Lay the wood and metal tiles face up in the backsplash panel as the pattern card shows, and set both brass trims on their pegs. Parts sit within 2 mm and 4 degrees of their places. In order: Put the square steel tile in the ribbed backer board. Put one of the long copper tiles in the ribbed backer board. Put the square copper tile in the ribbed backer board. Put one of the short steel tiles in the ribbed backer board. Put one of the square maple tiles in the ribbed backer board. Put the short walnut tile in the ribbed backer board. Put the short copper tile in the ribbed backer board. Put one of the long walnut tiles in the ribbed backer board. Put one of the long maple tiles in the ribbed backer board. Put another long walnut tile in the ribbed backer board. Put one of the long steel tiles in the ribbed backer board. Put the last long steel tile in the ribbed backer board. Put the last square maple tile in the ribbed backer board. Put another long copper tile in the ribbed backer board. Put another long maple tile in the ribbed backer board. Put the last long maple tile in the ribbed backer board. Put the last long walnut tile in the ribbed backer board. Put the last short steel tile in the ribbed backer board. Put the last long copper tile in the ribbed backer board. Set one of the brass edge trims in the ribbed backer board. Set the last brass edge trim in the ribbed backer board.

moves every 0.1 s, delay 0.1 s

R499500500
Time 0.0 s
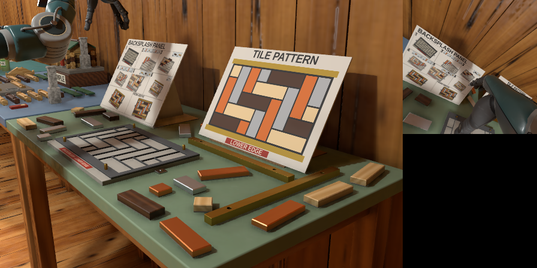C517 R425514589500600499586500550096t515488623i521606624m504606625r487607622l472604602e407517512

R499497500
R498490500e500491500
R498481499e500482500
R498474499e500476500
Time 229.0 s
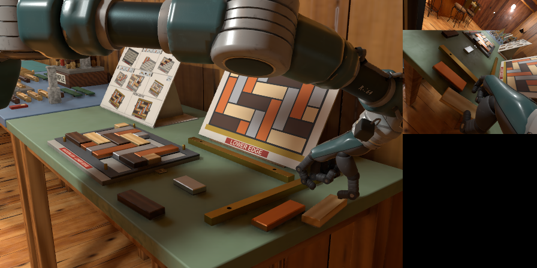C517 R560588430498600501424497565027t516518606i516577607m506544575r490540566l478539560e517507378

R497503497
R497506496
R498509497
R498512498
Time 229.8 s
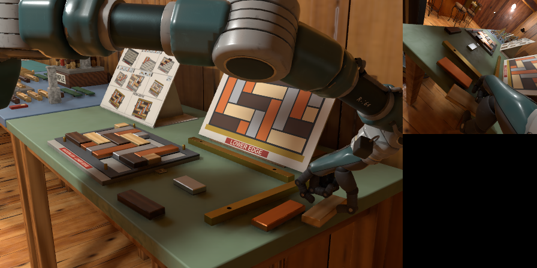C517 R559595428497600501424497565027t516518606i516577607m506544575r490540566l478539560e518509381

R498502500
hold
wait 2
Rt500505500i500495500
hold
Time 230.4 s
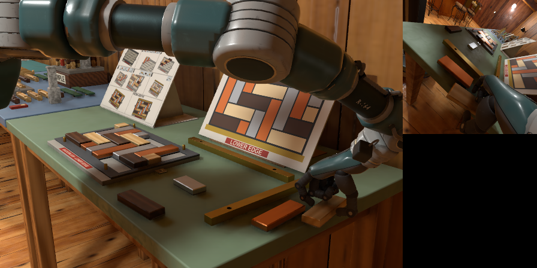C517 R559596428498600501424497565027t516518606i516576607m506544575r490540566l478539560e518509381

Ri501495500
Ri501495500
Ri501495500
Rt500498500i500499500
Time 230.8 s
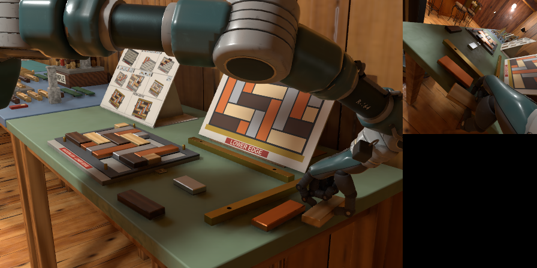C517 R559596428498600501424497565020t516522606i517570608m506544575r490540566l478539560e518509381

Rt500503499i500497498m500500498r500500498l501500498
Rt501508498i501493497m500500497r500500497
Rt501509498i501492497m500500497r500500497l501500497
Rt501510497i501490497m500500497r500500497
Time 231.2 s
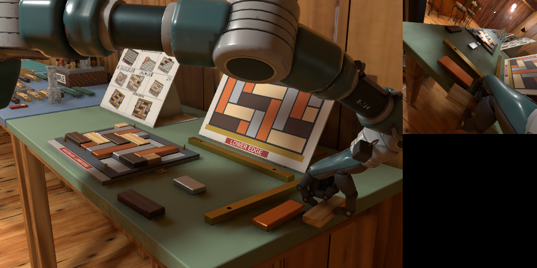C517 R559596428498600501424497565019t516522606i517569607m506544572r490540564l479540558e518509381

Ri502490497m500500497r500500497l501500498
Rt501511497m500500497r500500497l500500498
Ri502489496m500500497r500500497l500500498
R498493500
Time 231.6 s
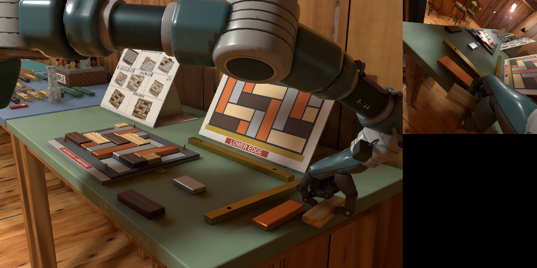C517 R559596428498600501424497565019t517523607i518569608m506544569r490540561l479540555e518509381

R498484500500499499500m500500497r500501497l500501498
R495471502499496499500
R489461504499492499500m500500497r500501498l500501498
R478459511499487498500
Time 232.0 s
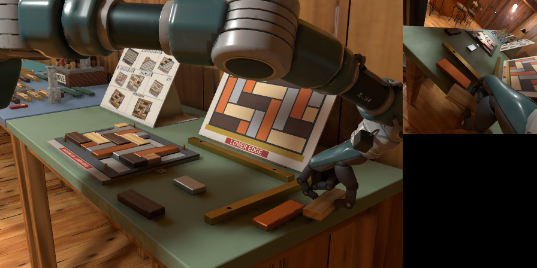C517 R559588429499600500422499563019t517523607i517569608m506544565r490541558l479541553e517507376

R465466517498485498500m500501498r500501499l500501498
R455477524498484498500
R449489527498484498500
R447496528499484498500r499501499
